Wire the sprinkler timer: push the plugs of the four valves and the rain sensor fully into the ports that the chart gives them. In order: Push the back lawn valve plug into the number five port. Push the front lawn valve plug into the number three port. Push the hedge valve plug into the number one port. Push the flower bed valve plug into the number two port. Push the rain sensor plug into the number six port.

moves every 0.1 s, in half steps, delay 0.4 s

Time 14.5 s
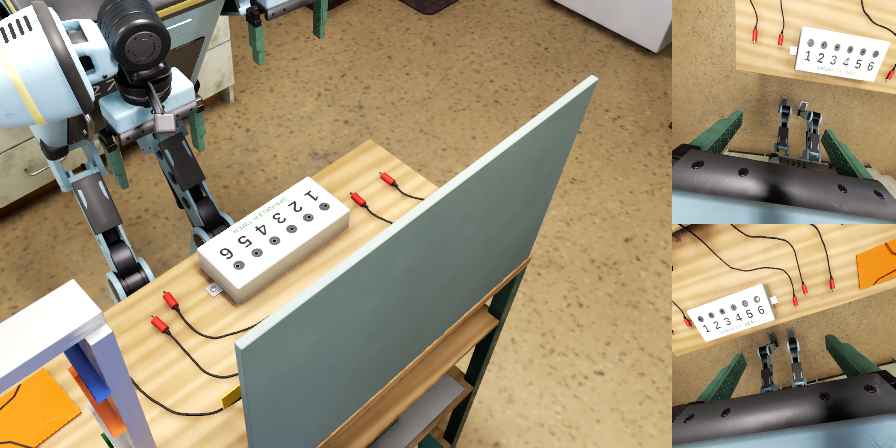C550 R443679428500600501422501437110e373637399 L485676493501600500422500437110e537640546

hold
L511510494503500503500
L527526481506500505495
L542546470511500509500
L553564464515500513480
L556574461517500514500
L556578461518498513473
L553580461518498513500e505542476
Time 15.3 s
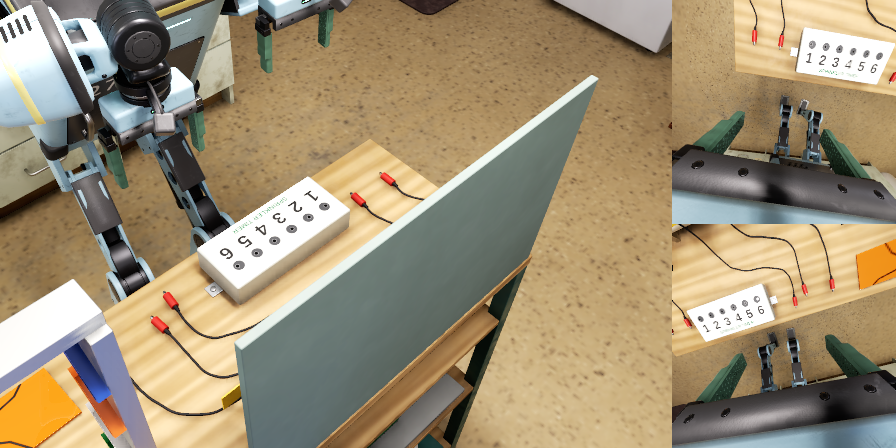C550 R443679428500600501422501437110e373637399 L489679490498600503422500438105e538642546

L550582464515500513476
L549584466515500513500
L547586467517500514500
L542588467517500514500
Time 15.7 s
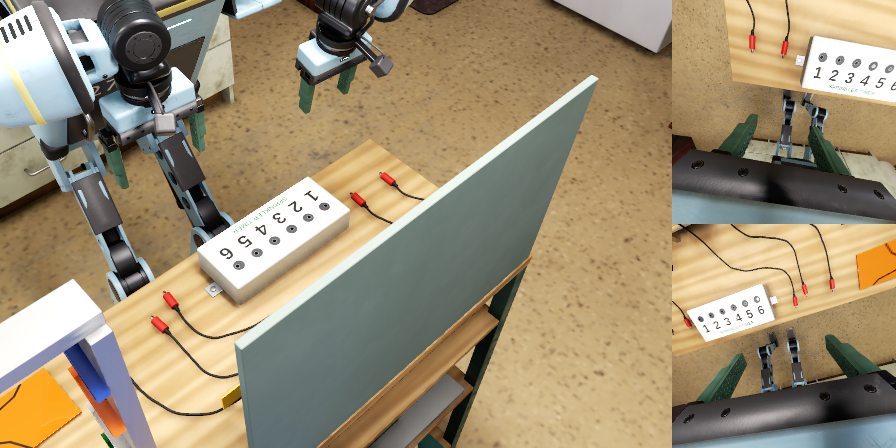C550 R443679428500600501422501437110e373637399 L501696482487598517422501437064e541654542

L538590472515498513500e492544458
L530582478515498510500e489536461
L519566485512500508500
L511542491
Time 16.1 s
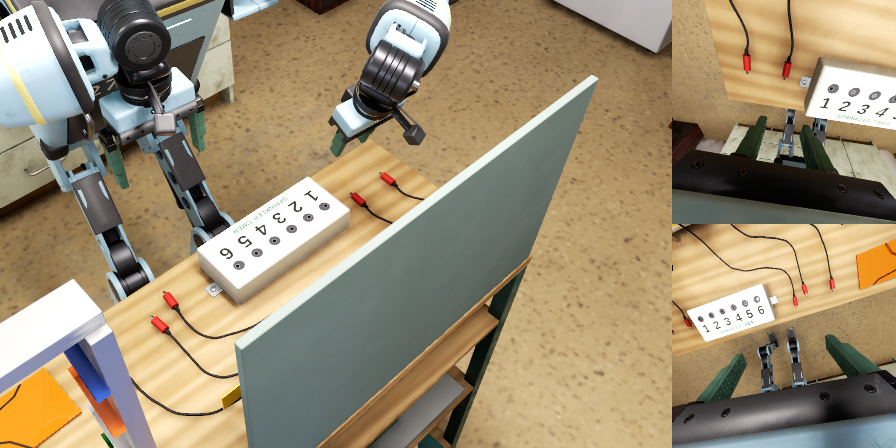C550 R443679428500600501422501437110e373637399 L512715475476593529422500437047e541664535

L503518497502500501500
L500502500
hold
hold
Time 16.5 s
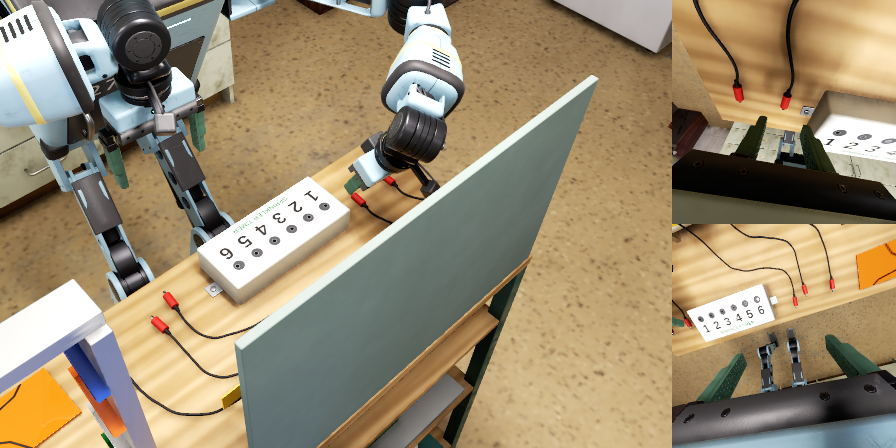C550 R443679428500600501422501437110e373636399 L517731471469587539423501437047e539672527

hold
L500518503500500500493
L500538506500500500484
L500544506
L500538503500500500496
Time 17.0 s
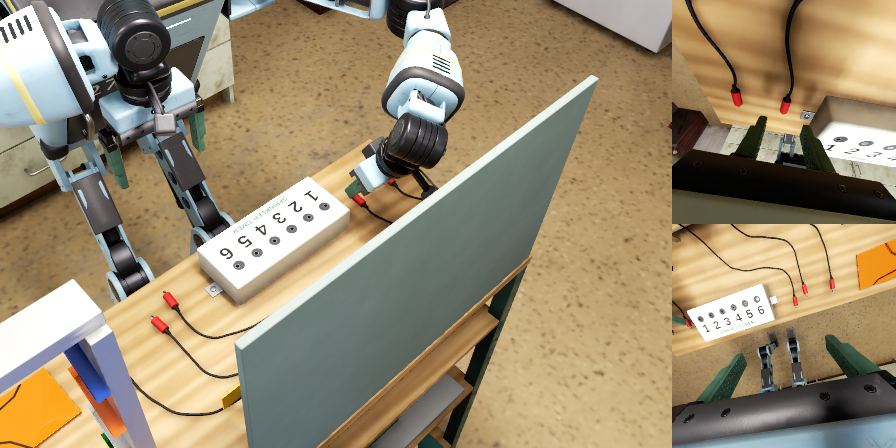C550 R443679428500600501422501437110e373637399 L518732471469587539423501437047e538674526

L500528500
L500518500
L500508500
hold
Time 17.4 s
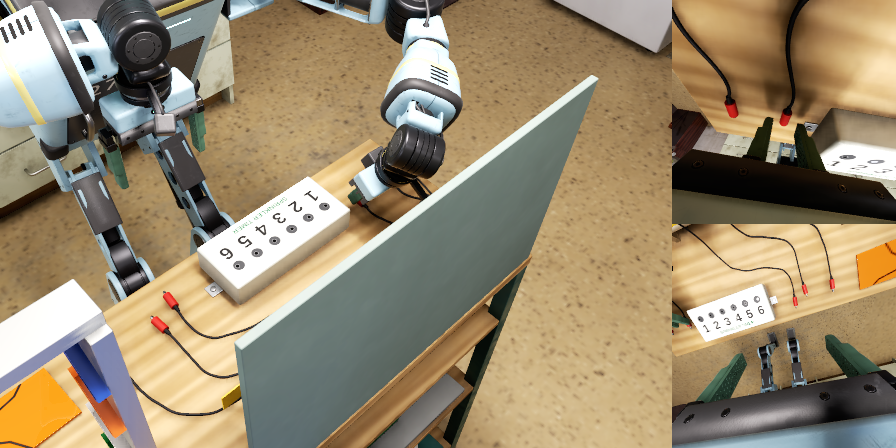C550 R443679428500600501422501437110e373637399 L518739472469587539423501437027e538677526

hold
L498500499498500499497
L498502499
L500502500500500500474
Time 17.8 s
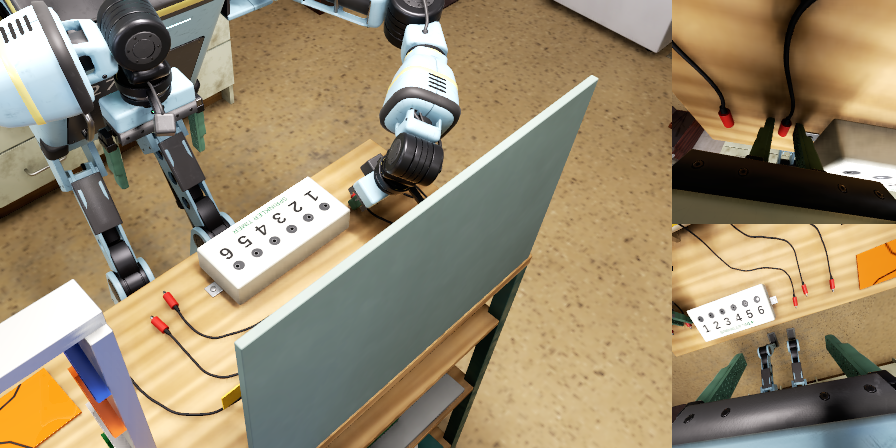C550 R443679428500600501422501437110e373637399 L518743472469587539423501437027e538679526

hold
hold
hold
hold
hold
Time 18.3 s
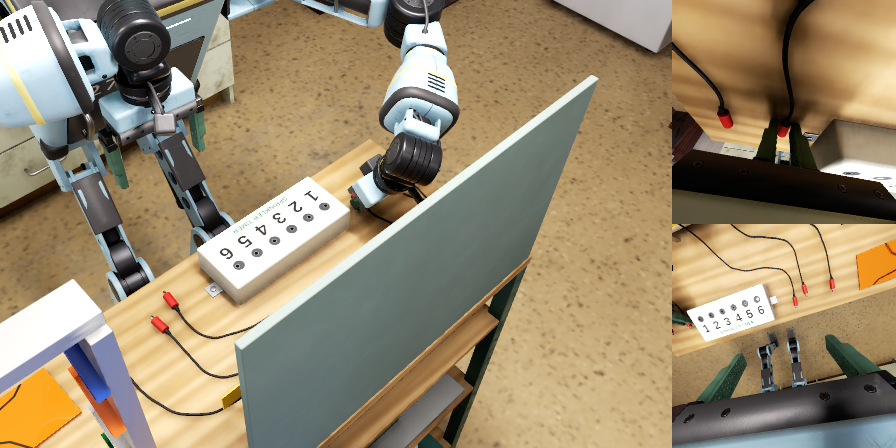C550 R443679428500600501422501437110e373637399 L518743472469587539423501437013e538679526

L498478499495500496500
L496456499489500491500
L493444496482500484500e512458526
L488444492476498479500
L482446484473498476500
L476452479471498475500
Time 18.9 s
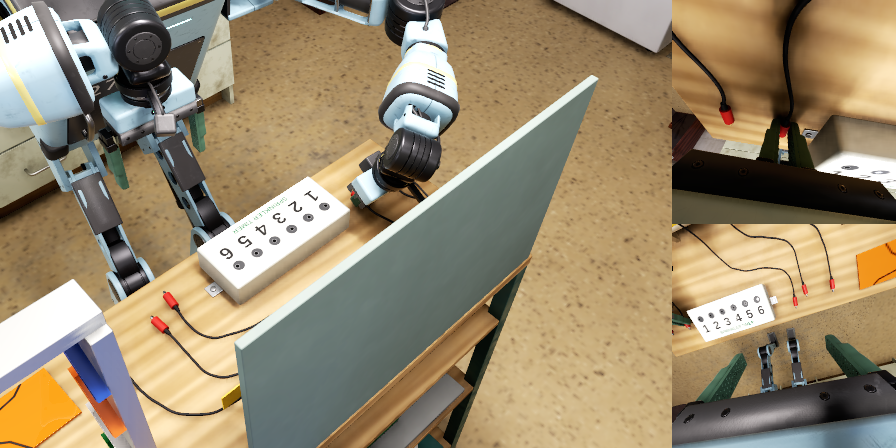C550 R443679428500600501422501437110e373637399 L517740472471589536423501437012e538678527

L470456474471500475500
L467462471473500476500
L462470467473498476500
L459474464471498475500
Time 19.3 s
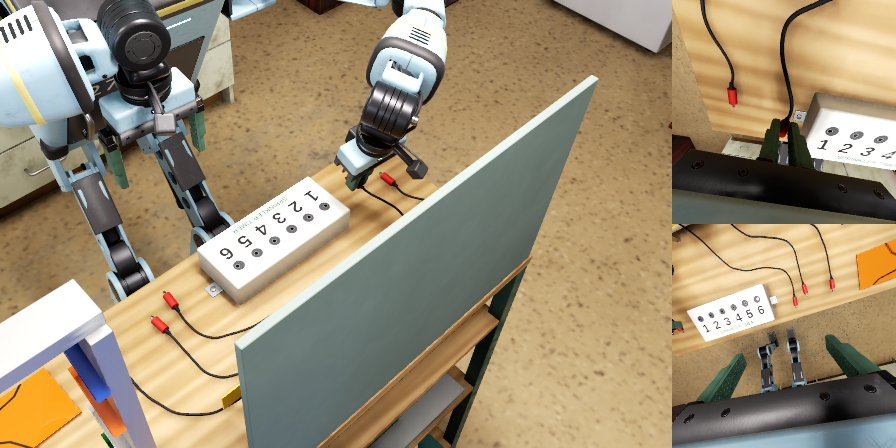C550 R443679428500600501422501437110e373637399 L515729470484596521423501436012e541670533

L458478463471498475500e488476468
L456484462471498475500e488478465
L456488462471500475500e481486454
Re498500499 L456492462471500475500e478488449
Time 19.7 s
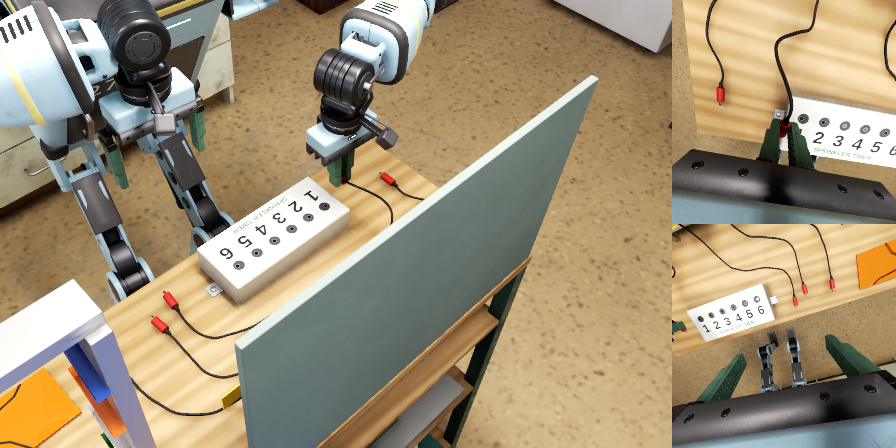C550 R443679428500600501422501437110e373637399 L506720462505600497424502435012e540665532

L456496462471498475500
L456496459471498475500
L456500459471498475500
L456500459471498475500
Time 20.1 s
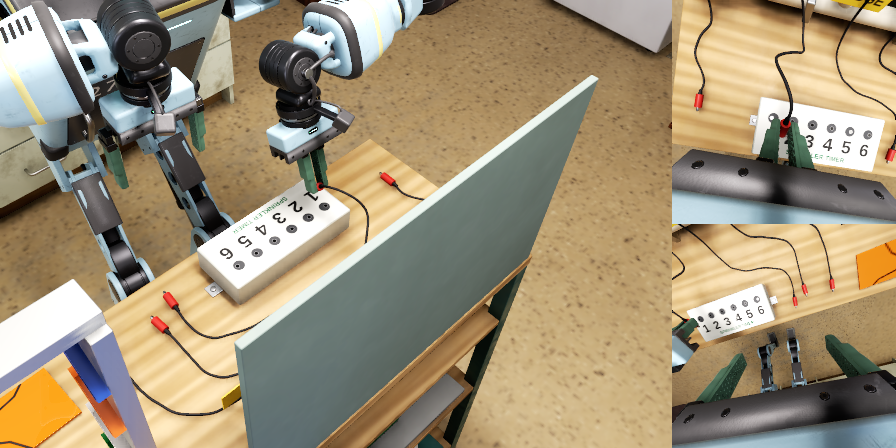C550 R443679428500600501422501437110e373637399 L497717454524594476425502434012e537660524

L456502462471500475500
L456504462471500475500e444504430
L456508459471498475500e436508428
L460510457471498475500e432514432
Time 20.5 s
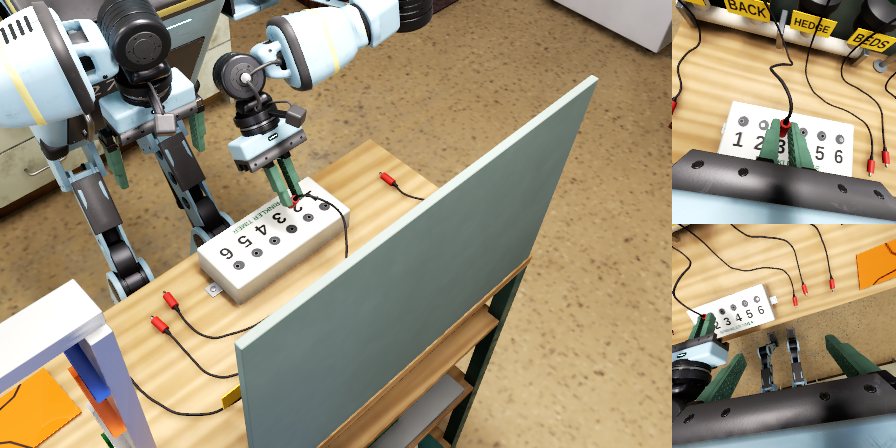C550 R443679428500600501422501437110e373637399 L487716444541581457426501432012e530659510

L472516465477500480500
L484522476483500486500
L494514489491500492500
L497504497
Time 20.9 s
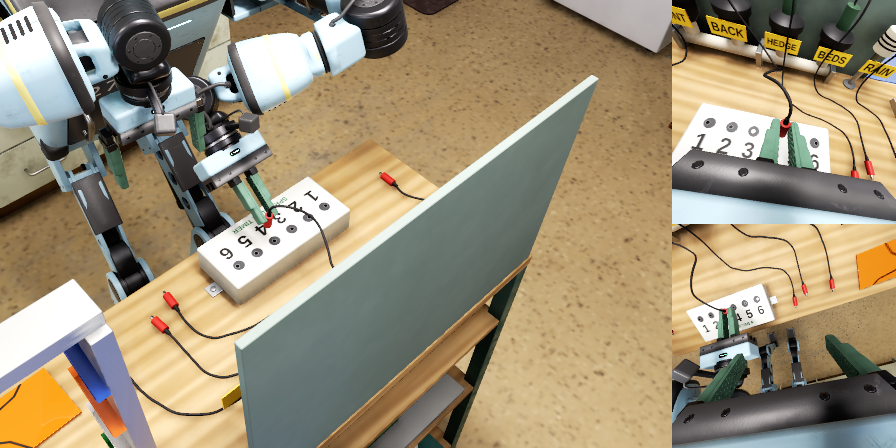C550 R443679428500600501422501437110e373637399 L477717436555560442427500432012e518661495

L500500500
hold
L500502500
L498508499
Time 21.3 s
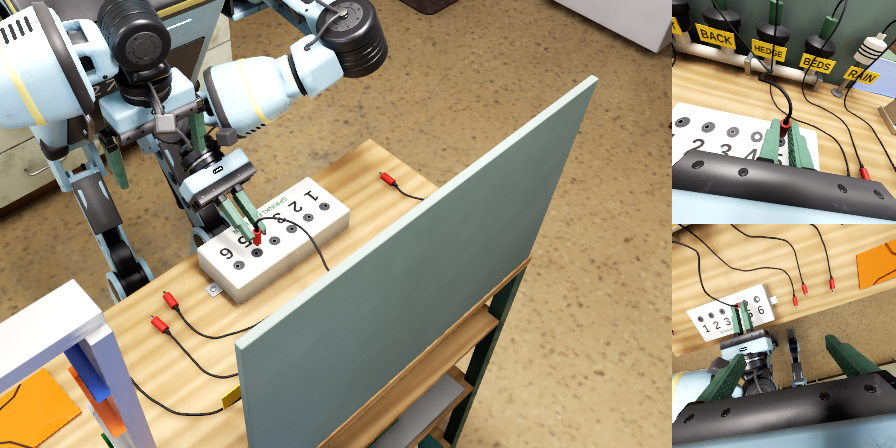C550 R443679428500600501422501437110e373637399 L474720431560549436427500432012e510665487

L497516497501500498500
L497518497
L497516497
L498514499
L500514500
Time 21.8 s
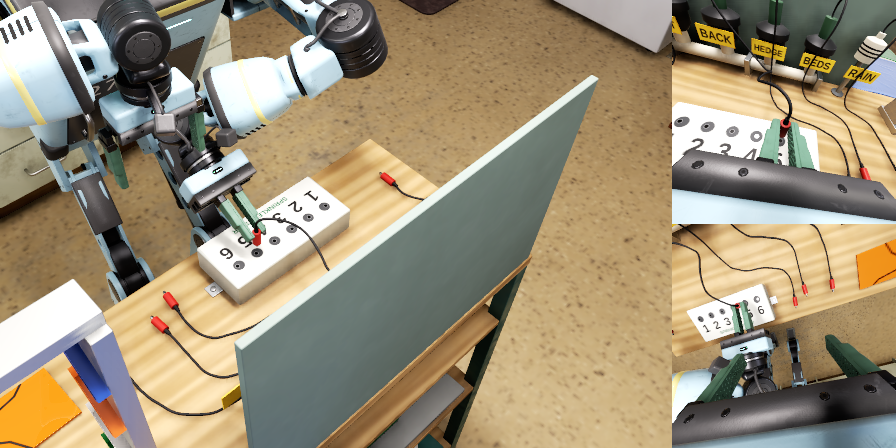C550 R443679428500600501422501437110e373637399 L474721431560549436427500432012e509665487

L500516500e497504497
L500520500502500501500e497504497
L500526500505500504500
L500530500506500505500
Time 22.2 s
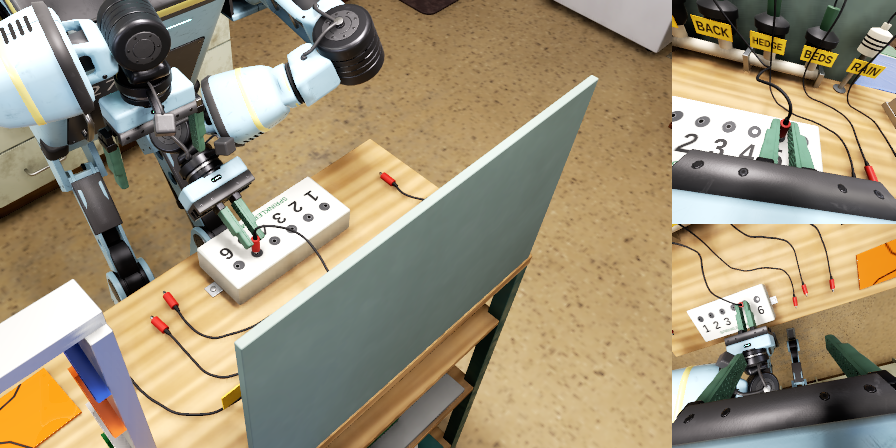C550 R443679428500600501422501437110e373637399 L473725431560549437427501432012e508668486

L500524500
hold
hold
L500514500505500504500
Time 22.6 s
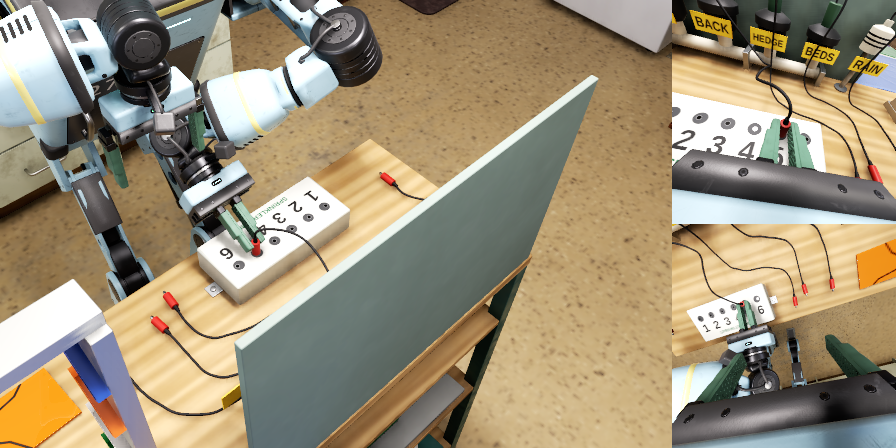C550 R443679429500600501422501437110e373637399 L473727431560548436427501431012e508669485

L500506500503500503500
L500502500
L501498498
L501496498
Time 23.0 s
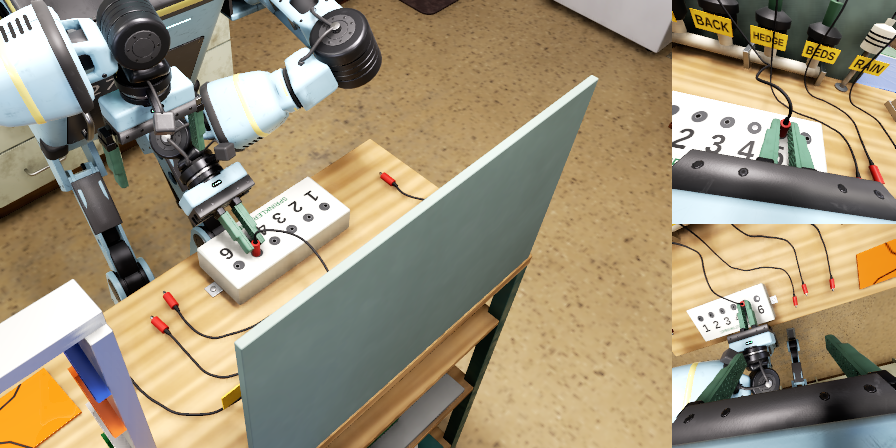C550 R443679429500600501422501437110e373637399 L473727431561548436427500431012e508669485

L500496500500500500500
hold
hold
L500498500498500499514
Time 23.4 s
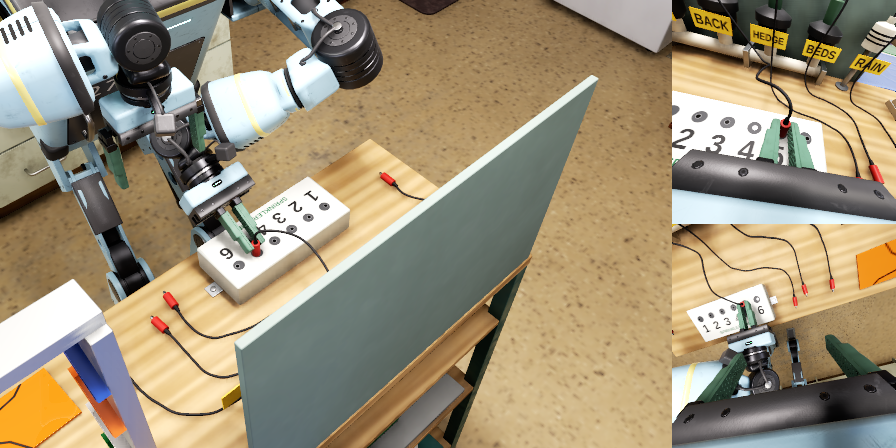C550 R443679428500600501422501437110e373637399 L473727431560549437427501431012e508669485

L500500500
hold
hold
hold
hold
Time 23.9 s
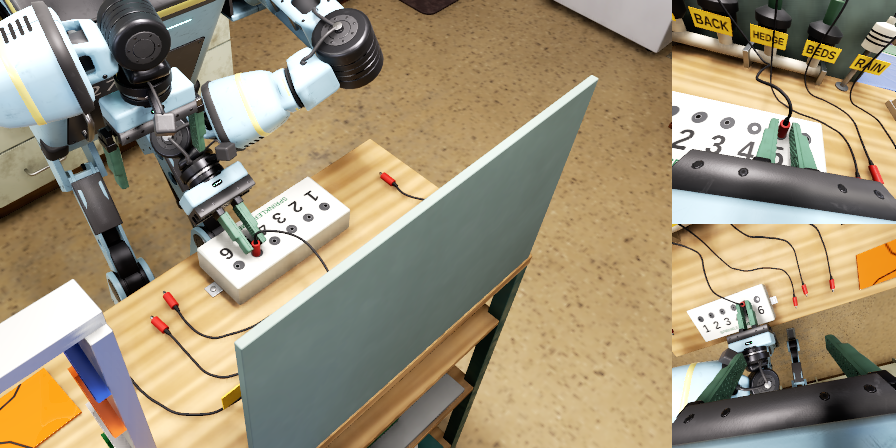C550 R443679428500600501422501437110e373637399 L473727430560549437427500431024e508669486

hold
L492490515506500505500
L485478532514502512500e512480511
L493470547521502518500e534474527
L507472559527500524500e547464541
L527478561527500527500e562464560
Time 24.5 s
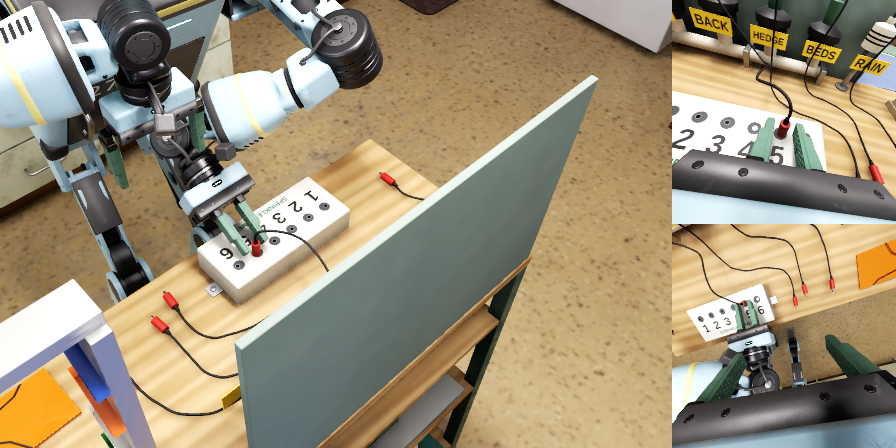C550 R443679428500600501422501437110e373637399 L473727431560549437427501431026e508669486

L541484557527500527504e569476573
L550490552529500525500e571488583
L554494550529500525507e564492588
L557498547527500527500e557496593
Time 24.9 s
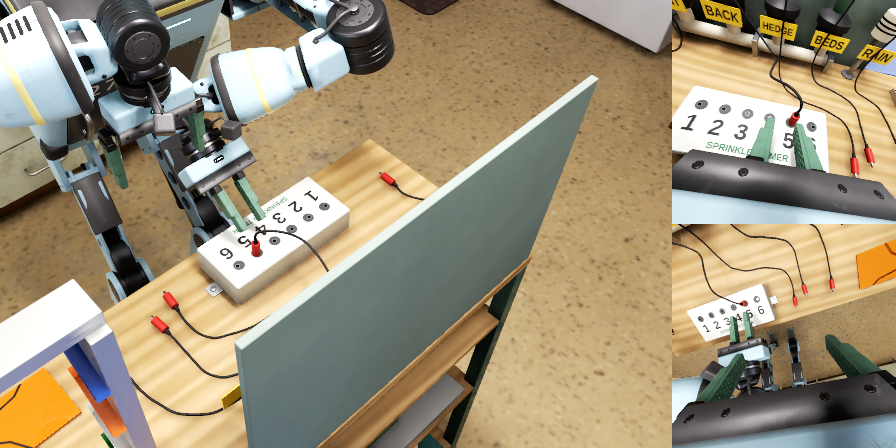C550 R443679428500600501422501437110e373637399 L472722440552565445427501432026e514664491

L558500543527500527504
L561504543527500527500
L561506543529500525504
L562504538529500525500
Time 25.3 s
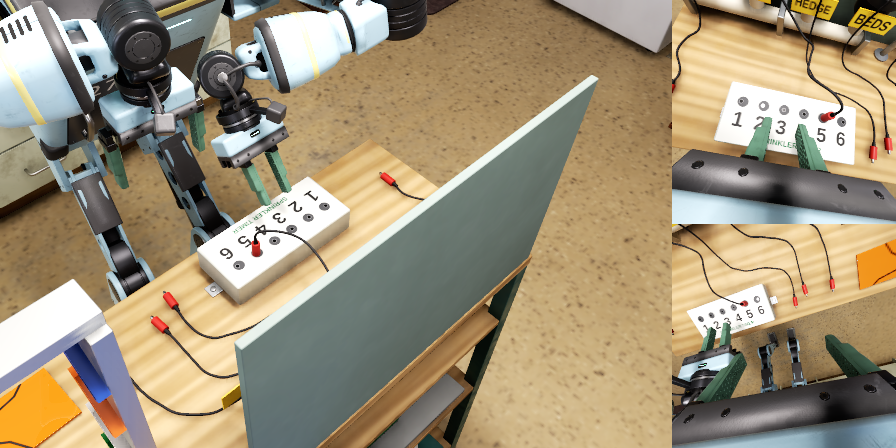C550 R443679428500600501422501437110e373637399 L483719452538584460426501432033e529660509

L561506537527500527503
L561508537526500525500
L561510540527502524500
L562512538529502525500
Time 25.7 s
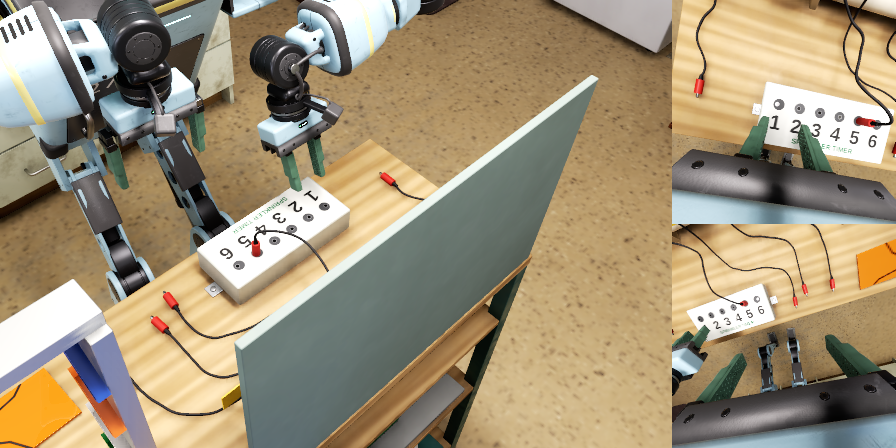C550 R443679428500600501422501437110e372636399 L496720462520596479426501433041e539661528

L561514537529500525500
L561518537527500524500e504510517
L561520537527502524500e502510504
L559522536527502524500e501518496
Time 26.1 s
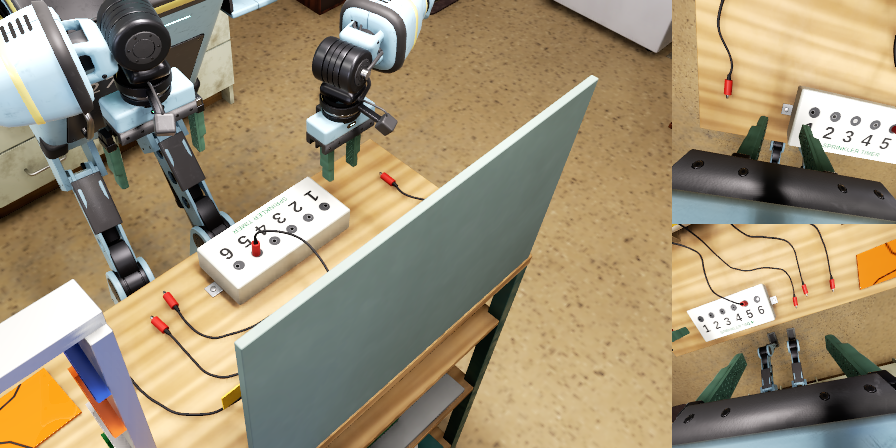C550 R443679428500600501422501437110e372636399 L508721469503600497426501433044e542664540

L553528533526500525500e499518489
L540536527523500520500
L525532514515500513500
L510522506
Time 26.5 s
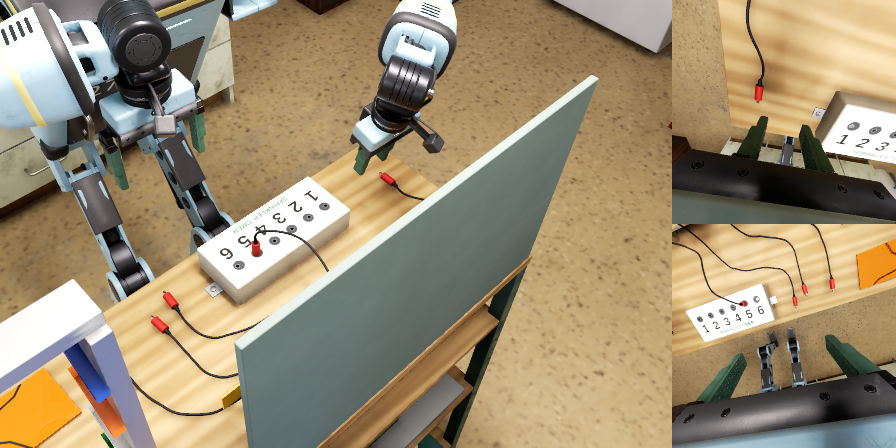C550 R443679428500600501422500437110e373637399 L523725479482596521425501433044e543667543

L503508503
hold
L500500500
hold
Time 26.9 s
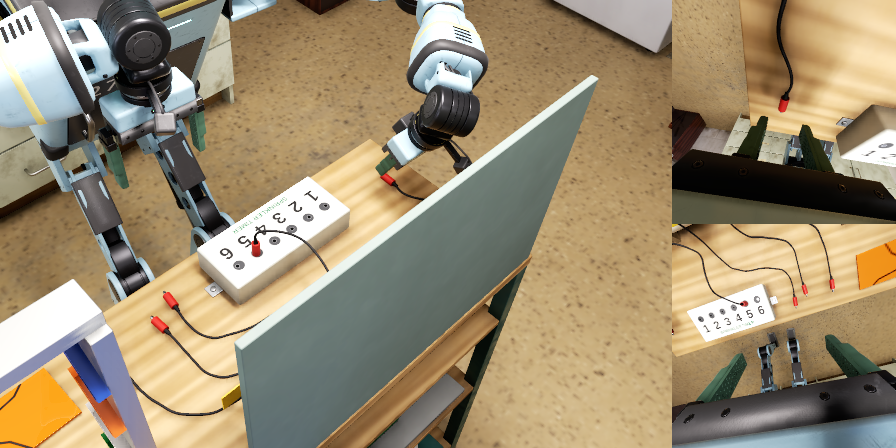C550 R443679428500600501422501437110e373637399 L532732485467587536425500433044e542672541

hold
hold
L500500497
hold
hold
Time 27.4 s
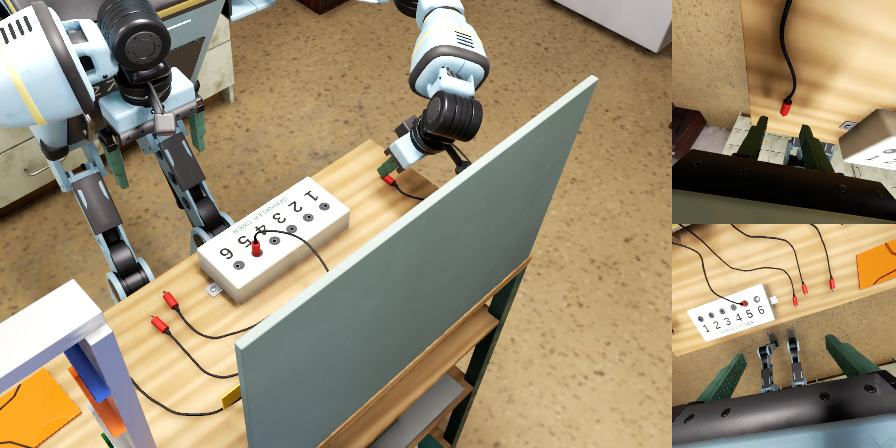C550 R443679428500600501422501437110e373637399 L532733485467587537425500433044e542672541

hold
L500518503502500501495
L498534506502502501486
L498540506
L500536503500500500496
L500526500
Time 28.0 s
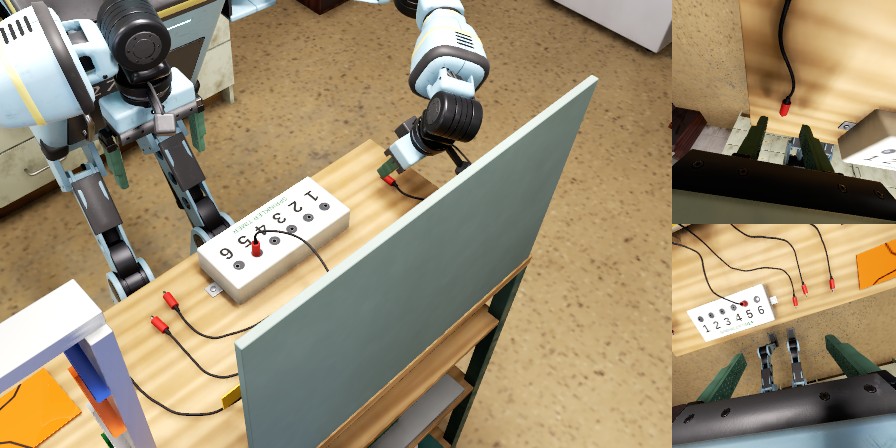C550 R443679428500600501422501437110e373637399 L532733485467587537425500433044e542672540

L500518500
L500508500
hold
hold
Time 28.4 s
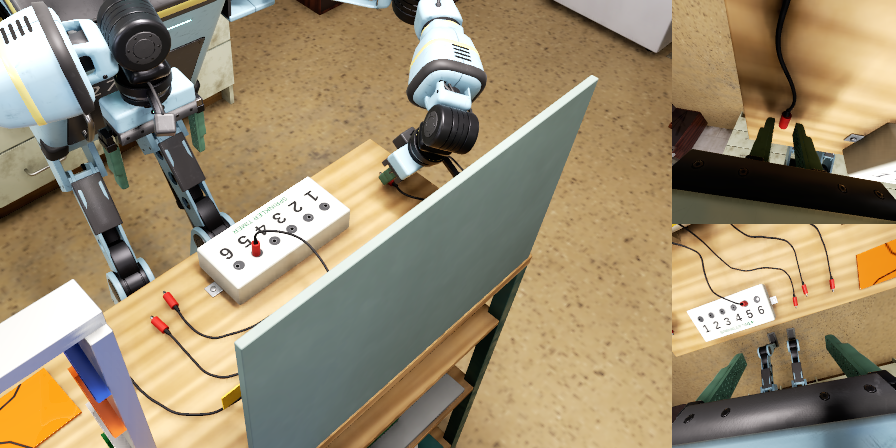C550 R443679428500600501422501437110e373637399 L532741485467587537425500434026e542676540

L500500500500500500497
L500502500
L500502500500500500476
hold
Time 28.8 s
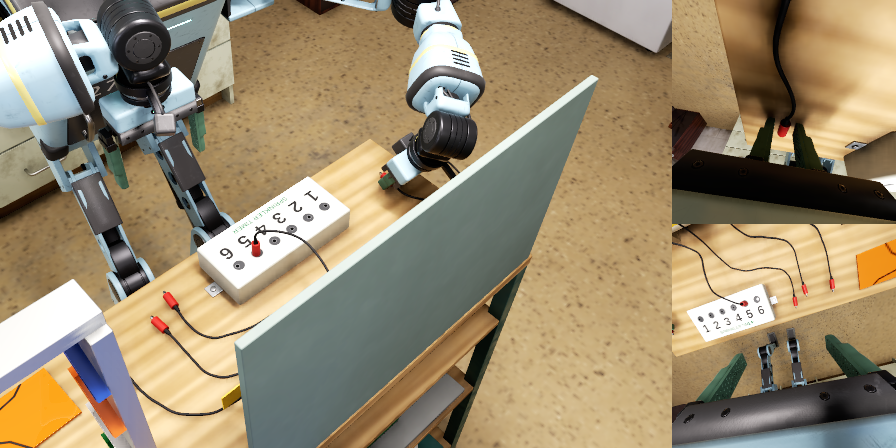C550 R443679428500600501422501437110e373637399 L532743485467587537425500434026e542677539

hold
hold
hold
hold
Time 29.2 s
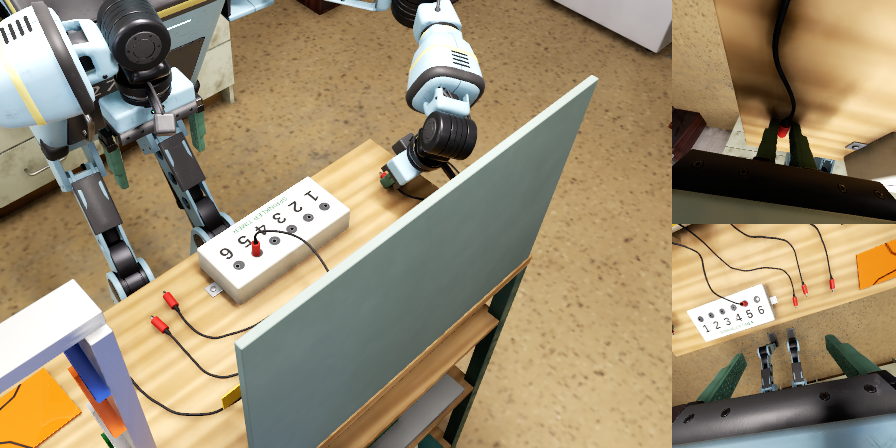C550 R443679428500600501422501437110e373637399 L532743486467587537425500434013e542677539

hold
L500500503
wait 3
L495480496495500496500
L492460493489500491500
L486450488482500481500
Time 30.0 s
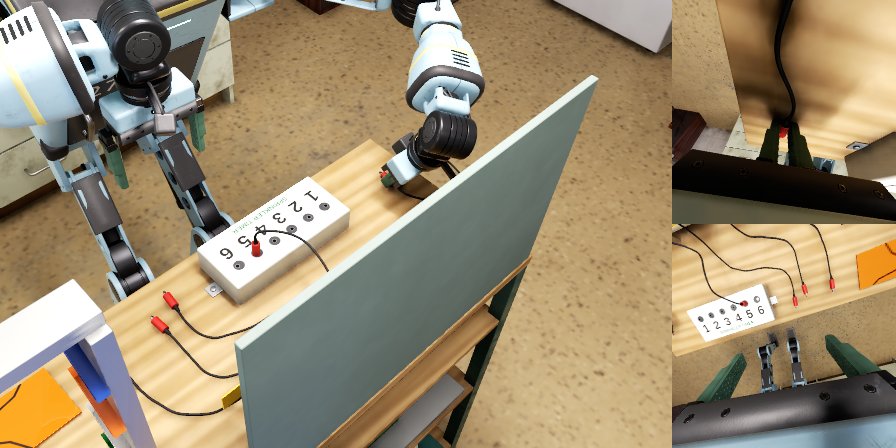C550 R443679428500600501422501437110e373637399 L532743486467587537425500434012e542677540

L478452483476500476500e505464531
L472456478473500476500
L467462474473498476500
L465464470471498475500
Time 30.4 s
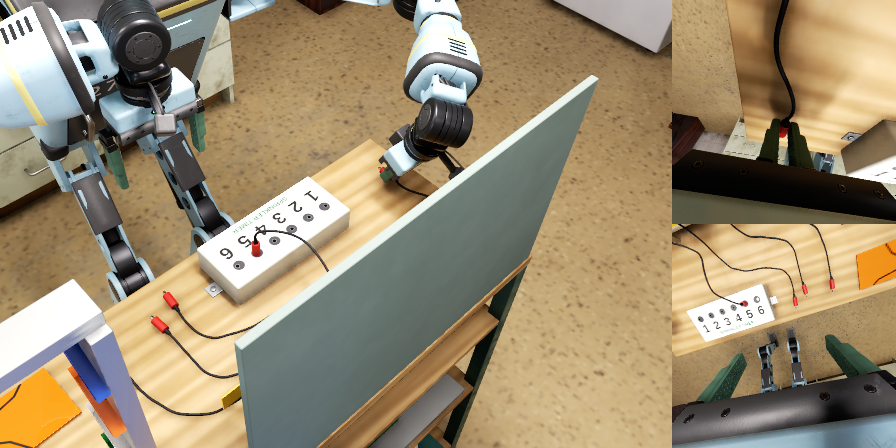C550 R443679428500600501422501437110e373637399 L531738485472590532425500434012e542675542

L464468468471500475500
L462474467473500476500
L461476466473498476500
L459480464473498473500
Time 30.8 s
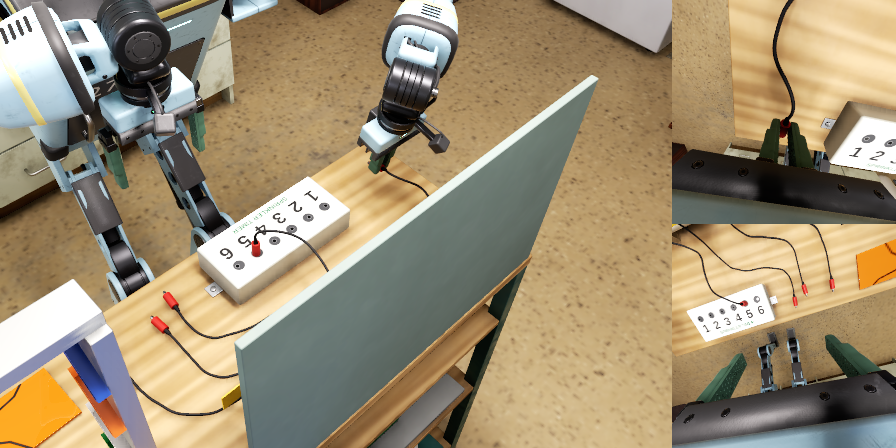C550 R443679428500600501422501437110e373637399 L524728479490599513426501433012e543668548

L459482464473500473500
L459484464471500475500e493488465
L459486464471500475500e492486458
L458488463471500475500
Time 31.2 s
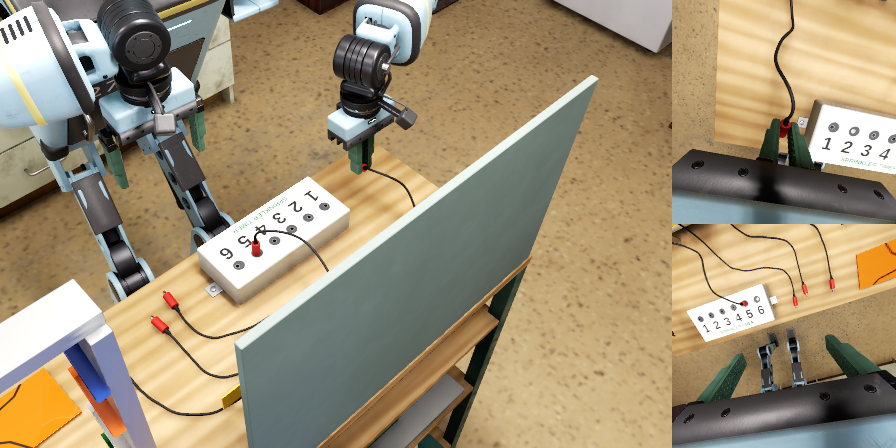C550 R443679428500600501422501437110e373637399 L516722472509599491426501433012e543665547

L458490463473500473500
L458492463474498475500
L458494463473498476500
L459496462471500475500
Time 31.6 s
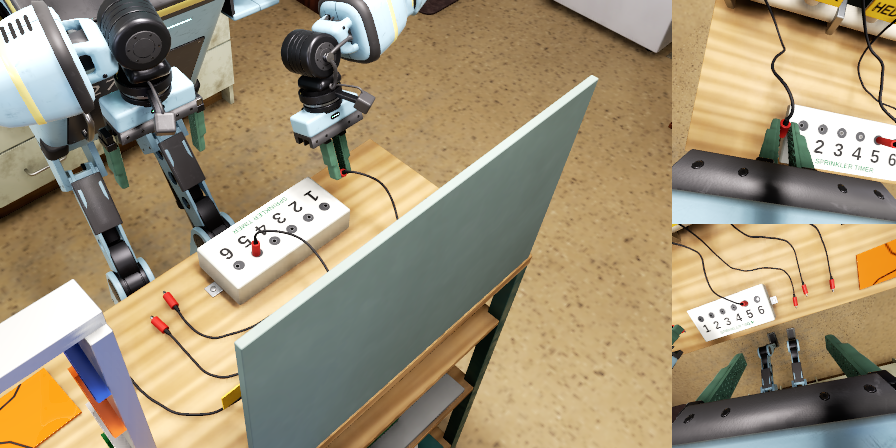C550 R443679428500600501422501437110e373637399 L507719464528591470426501433012e542662540

L459498462473500473500e462508416
L461504460473498473500e454512412
L463508460473500473500e454516419
L471514466477500480500
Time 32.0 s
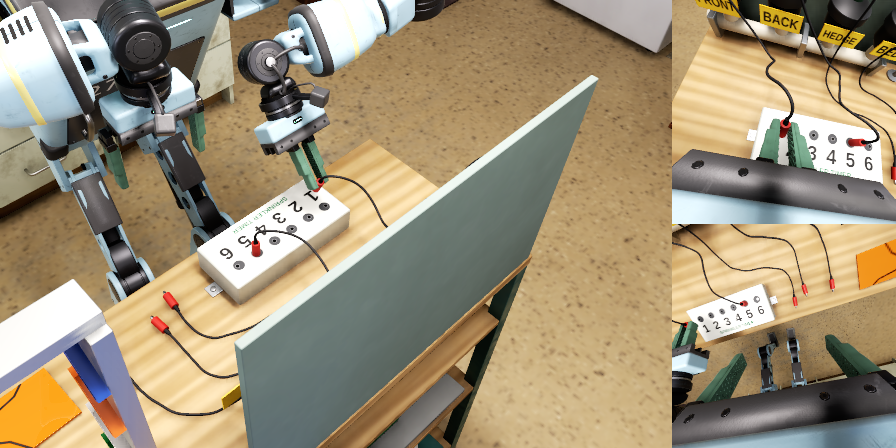C550 R443679428500600501422501437110e373637399 L498717456542579455427500432012e538663525

L481516476483500486500
L492512488491500492500
hold
hold
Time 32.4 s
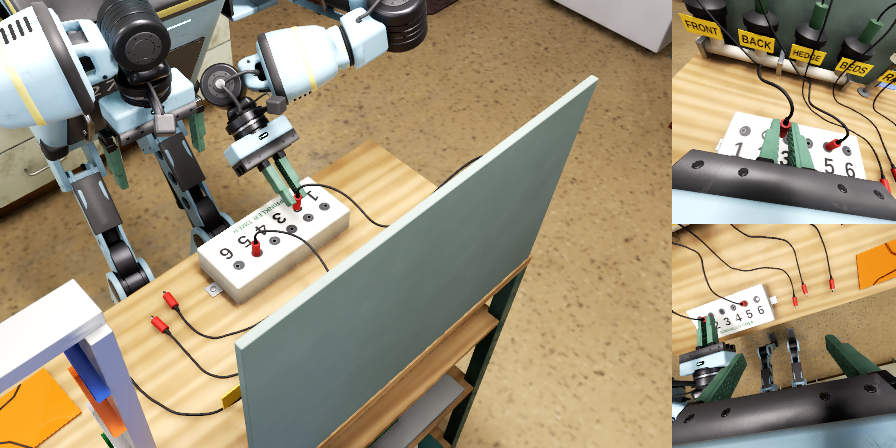C550 R443679428500600501422501437110e373637399 L489718447557556439427500432012e529666507

L503510500
L504518498501500498500
L503520497
L501518498
